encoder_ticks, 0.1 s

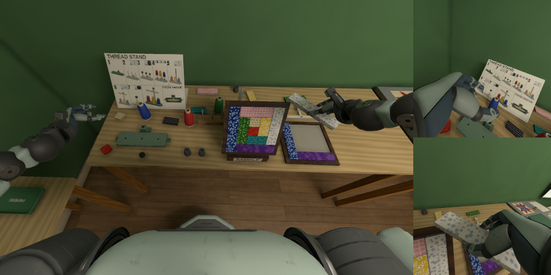R joints 148 80 42 122 63 26 5, 499 -377 329, 42 35 -84, 65 -76 1, 26, tips 13 12 104, 12 63 105, 5 38 53, -8 36 47. L joints 109 104 64 126 18 24 -16, 494 384 322, 67 -57 -47, -65 -76 0, 33, tips 13 -8 104, 13 -71 105, 6 -36 62, -9 -33 56. Torso joints 810. Base. Head 0 58. Camera 121 1 749, 53 0 -85, 0 -100 0
3731,2961,2527,3441,2761,2341,2101,26,13,12,104,12,63,105,5,38,53,-8,36,47,3292,3227,2782,3481,2257,2325,1866,33,13,-8,104,13,-71,105,6,-36,62,-9,-33,56,810,0,0,2048,2049,2709

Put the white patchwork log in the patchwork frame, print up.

3725,2954,2525,3434,2753,2339,2100,11,14,28,102,14,49,103,5,38,52,-8,35,48,3292,3219,2779,3475,2254,2326,1868,33,12,-7,104,12,-71,105,6,-36,61,-9,-33,56,810,9,2,2027,2048,2707
